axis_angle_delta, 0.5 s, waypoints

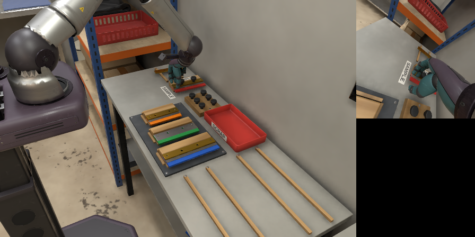R 553 223 923, -1 1 -100, 9 100 1, 32, tips 15 23 125, 24 70 126, 7 70 125, -10 40 66, -22 39 59. Base. Camera 76 -731 1552, 36 71 -61, 89 -46 0

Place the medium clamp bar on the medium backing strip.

position: 6.7 19.5 -0.7; rotation: 0.98 -0.18 -0.05 0.6; gripper: 3.2; thumb: 0.0 0.1 0.0; index: 0.0 0.0 0.0; middle: 0.0 0.0 0.0; ring: 0.0 0.0 0.0; little: 0.0 0.0 0.0
